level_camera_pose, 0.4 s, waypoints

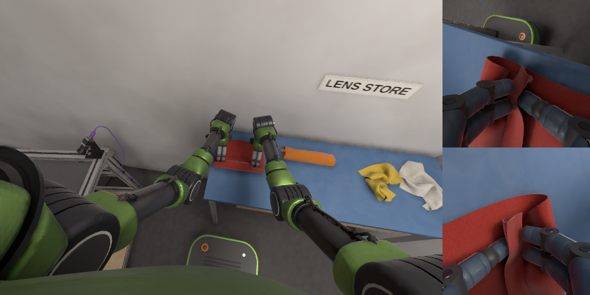R 172 848 414, -9 82 -56, -27 -56 -78, 9, tips 0 -13 144, 12 13 146, -12 13 146. L -3 848 442, -10 82 -56, 0 57 82, 3, tips 0 10 143, 12 -10 145, -12 -10 145. Base. Camera 1710, 0 86 51, 100 0 0
R543712354491582444473444422009t500500500i500500500m500500500 L499712361490582444500557582003t500500500i500500500m500500500 B500500500

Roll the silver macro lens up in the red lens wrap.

R543711355491583445473445421026t500488501i500506500m500506500 L499711362490582444500556583023t500512502i500491501m500491502
